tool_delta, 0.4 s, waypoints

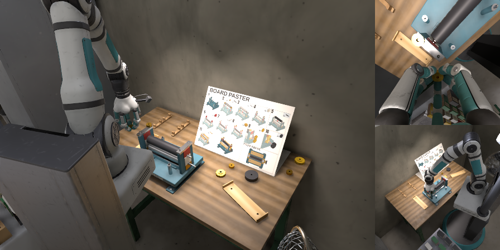R -306 627 963, 0 100 0, -75 0 -66, 20, tips 0 -17 147, 16 -5 146, 11 15 147, -10 15 147, -16 -6 147. Base. Camera 841, -5 56 83, 100 9 0

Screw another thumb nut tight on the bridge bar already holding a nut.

R520477492500500438485t500514493i483505490m486483488r511484489l518509488 B500500500
